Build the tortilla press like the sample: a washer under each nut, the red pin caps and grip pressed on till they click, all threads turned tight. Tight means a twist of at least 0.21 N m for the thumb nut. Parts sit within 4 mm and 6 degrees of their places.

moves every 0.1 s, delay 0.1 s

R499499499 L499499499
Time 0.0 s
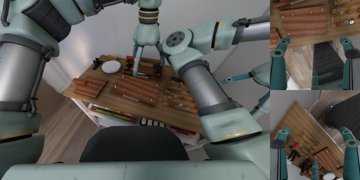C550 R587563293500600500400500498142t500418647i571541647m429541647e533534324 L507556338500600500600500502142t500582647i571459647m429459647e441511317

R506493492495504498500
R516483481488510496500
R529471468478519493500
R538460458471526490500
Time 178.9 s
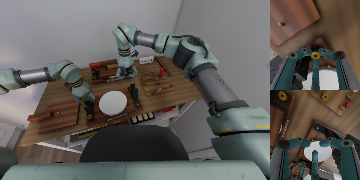C551 R483595360500600499530500404028t500478632i519511632m481511632e546540326 L421621332500600500477500597020t500519646i513491645m482493646e369549287

L503496498500518500500
Li480515485m528511482
hold
Li481516485m529511482
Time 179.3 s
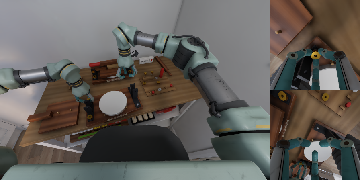C551 R483595360500600499530500404028t500478632i519511632m481511632e546540326 L421621332500600500495500600020t500519646i512490645m481493646e369548287

hold
hold
L501498498500500500500
Li481517486m530510482
hold
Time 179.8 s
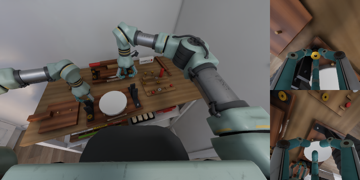C551 R483595360499600499530500404028t500478632i519511632m481511632e546540326 L421621332500600500495500600020t500519646i513491645m481493646e369548287

hold
L501498499500500500500
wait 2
Lt499480490i482517486m530509482
L502498498500499500500t499486494i486511491m521509489
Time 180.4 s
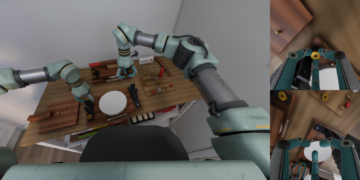C551 R483595360499600499530500404028t500478632i519511632m481511632e546540327 L421621333500600500494500600020t500518646i513491645m481492646e369548287

L503497498500490500500t500496499i496504498m507502498
L504497497500478500500t500501500i501500500m499500500
L505497497500468500500t500502500i502499500m498499500
L505497497500463500500t500503499i502498499m497499499
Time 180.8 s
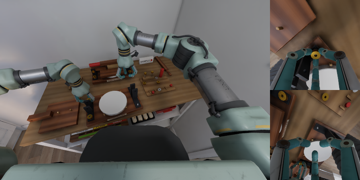C551 R483595360500600499530500404028t500478632i519511632m481511632e546540327 L421621332500600500481500598024t500521647i515491646m481492647e369548287

L504498498500462500500t500503499i502497499m496498500
L503498499500465500500t500499500i501500501m506500500
L501498499500475500500t500500501i503500501m505500500
Lt500501500i503500501m506501500
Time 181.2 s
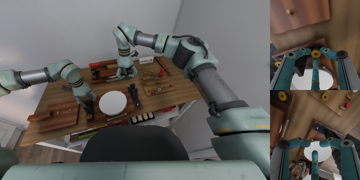C551 R483595360499600499530500404028t500478632i519511632m481511632e546540327 L422621332500600500445500584028t500524647i517489646m481490647e369550288

Lt500498499i499501499m502500499
Lt500489495i488507494m511506494
Lt500483493i480511490m518510489
Lt500490496i490506495m511506494
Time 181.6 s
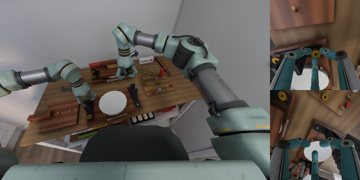C551 R483595360499600499530500404028t500478632i519511632m481511632e546540327 L422621332500600500439500579022t500522646i515491645m485491646e369551287

Lt500489496i489506495m512508493
Lt500487494i487508493m514510491
Lt500486494i486509492m516511491
Lt500484493i483510490m518512489
Lt500482491i481511488m520514487
Lt500480490i478513486m522515485
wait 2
L500499499500506500500i479512486m521515485
L499499499500512501500
L498499500500518501500
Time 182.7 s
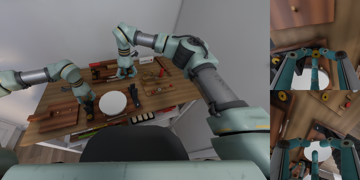C551 R483595360499600499530500404028t500478632i519511632m481511632e546540327 L422621332500600500440500580020t500521646i514492644m486491645e369551287

L499499500500521501500
L499499500500523500500t500480490i481514487
L500499500500524500500
L500499500500524500500i484516487m524513484
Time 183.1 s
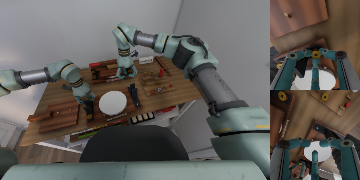C550 R483595360499600499529500404028t500478632i519511632m481511632e545540327 L421621332500600500457500590020t500521646i511489644m484493645e368550288

L500499500500524500500
L501499500500524500500i486518488m526510484
L501499500500524500500
L501499500500520500500i488521488m528508484
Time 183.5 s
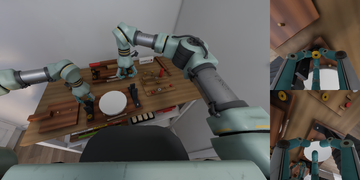C550 R483595360499600499530500404028t500478632i519511632m481511632e546540327 L421621332500600500481500598020t500521646i509488643m482496645e369549288

L501499499500516500500
L501498499500512500500t499480490i489523488m528507484
L501498499500510500500
L501499499500509500500t499480490i490524488m529506484
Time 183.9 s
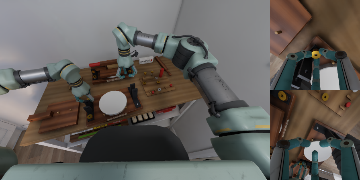C550 R483595360499600499530500404028t500478632i519511632m481511632e546540327 L421621332500600500499500600020t500521646i509488643m482496645e369549288

L501499499500508500500
L502499499500506500500t499480490i490525487m529505484
hold
L501498499500500500500t499480490i491526487m530504484
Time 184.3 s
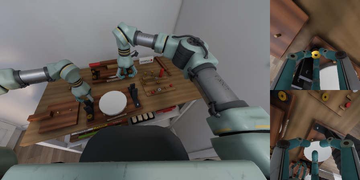C550 R483595360499600499530500404028t500478632i519511632m481511632e546540327 L421621332500600500507500600020t500521646i509488644m483496645e369548288

Lt499480490i491527487m530503484
Lt498480490i492528487
Lt498480490
Lt498480490i492528487
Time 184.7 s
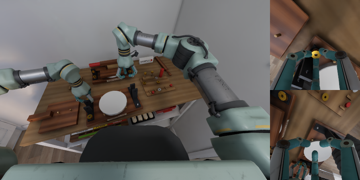C550 R483595360499600499530500404028t500478632i519511632m481511632e546540327 L421621332500600500506500600020t500521646i510488644m483494645e369548288

Lt499482491i490524487m526507485
R514499499501497498500 Lt499491497i495511496m512503495
R532500500501492496500 Lt500501500i500499500m500500501
R555502501502487493500 L501492499t500502500i502499500m499499500
R572504502502483490500 L501483499t500503500i503499500m498498500
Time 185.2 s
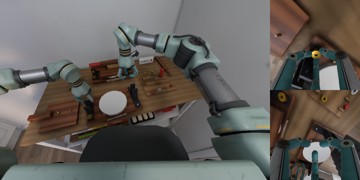C550 R486595360501600500532500405028t500478632i519511632m481511632e548539327 L421621332500600500506500600022t500522646i509487644m482494646e369548288

R580515502502481489500 L502469499t500502500i504500500m499498499
R580527501501481488500 L501456499
R577540501500481489500 L501452498t500499500
R574548501499482489500 L500456498t500500499i506500501m497497500
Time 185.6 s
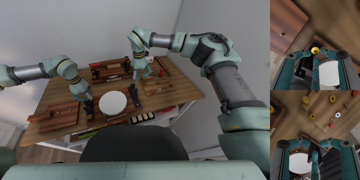C551 R508599361511599504549498413028t500478632i519511632m481511632e564537326 L421614332500600500507500600027t500525646i513486644m480493646e368545287

R573552501499483489500 L500468499t500501500i507500502m497496501
R572554501499483489500e539527491 L501481499i507501502m498496501
R562551501500486490500 Lm499497501
R547546500500489492500 Li503500501
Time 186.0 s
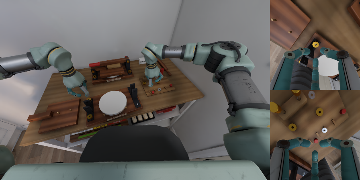C550 R531615363522597506564490424028t500478632i519511632m481511632e578543323 L421603332500600500507500600033t500525646i519487646m478489646e368540286

R529534499500493495500
R515520499
Li501500500
hold
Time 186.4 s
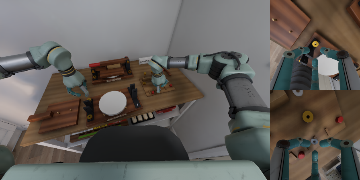C550 R543628363528596508570485430028t500478632i519511632m481511632e583550321 L421603332500600500507500600035t500525646i522487647m478488646e368540286

hold
L501498499
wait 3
L500499499
R500499499
hold
hold
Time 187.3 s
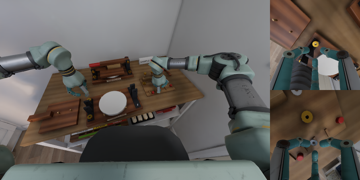C550 R543628363528596508570485431028t500478632i519511632m481511632e584550321 L421603332500600500507500600035t500525646i522487647m478488647e368540286

hold
R500499498
R500501498
R499503498501501499500
R500505498
R500506498
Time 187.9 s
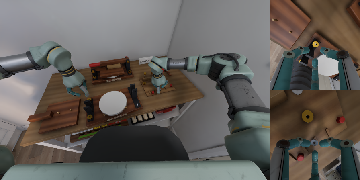C550 R543629363529595508570485430028t500478632i519511632m481511632e583551322 L421603332500600500507500600035t500525646i522487647m478488647e368540286

R502507499500501499500
R502507499
R503506499
R503506499
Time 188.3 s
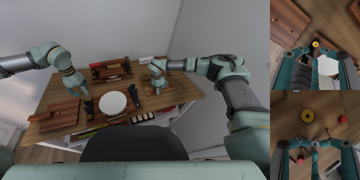C550 R543631363530595508569484430028t500478632i519511632m481511632e583552322 L421603332500600500507500600035t500525646i522487647m478488647e368540286

R503506500
R503505500
hold
R501499499t500499501
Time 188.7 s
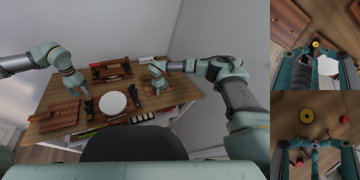C550 R544633363530595508569484429028t500478632i519511632m481511632e583554322 L421603332500600500507500600035t500525646i522487647m478488647e368540286

hold
Rm499500501
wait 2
Rt500499501
Rt500503501i498499501m502499501
Rt500505500i496498500m504498500
hold
Rt500504500i496497500m504497500
